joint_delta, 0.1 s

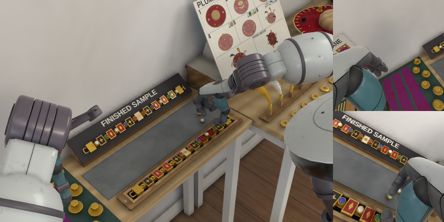R joints 141 73 -105 130 -121 64 -109, 670 -266 827, 1 11 -99, 100 -4 0, 17, tips 23 30 138, 26 81 135, 9 54 93. L joints 130 70 -56 123 81 -97 49, 641 321 1079, 0 0 -100, -100 0 0, 119, tips 22 14 152, 30 -130 154, 6 -130 154. Torso joints 241. Base. Camera 72 514 1689, 55 -53 -64, -73 -69 -5

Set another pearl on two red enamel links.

R493493501452513476463496t501505495i500500500m500500499 L499500499500499501500500 B500500500
